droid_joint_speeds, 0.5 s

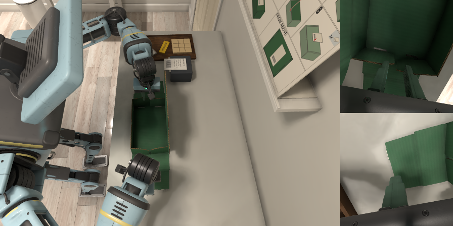R joints 125 55 -85 115 -85 96 -117, 467 -254 98, 0 1 -100, 4 100 1, 0. L joints 125 36 -88 109 -87 92 -18, 479 134 75, 0 0 -100, -100 3 0, 29. Torso joints 323. Base. Camera 507 -408 898, 7 48 -87, 100 -9 3

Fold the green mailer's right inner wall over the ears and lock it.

[-0.12, 0.14, -0.04, 0.02, -0.12, -0.10, -0.13, 1.00, 0.00, 0.00, 0.00, 0.00, 0.00, 0.00, 0.00, 0.71, 0.000, 0.000, 0.000, 0.000]
